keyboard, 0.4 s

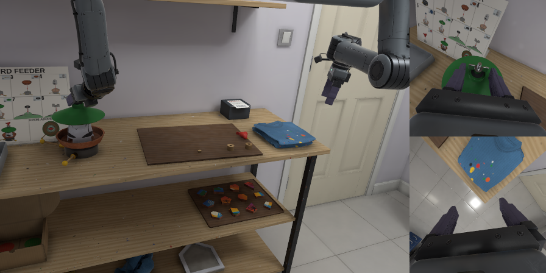R 514 344 1239, -15 99 5, 20 -2 98, 94. L -418 370 1086, -59 51 63, 73 0 68, 53. Base. Camera 576, 3 40 91, 100 -7 0

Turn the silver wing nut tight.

L> a2 w2 k7 l6
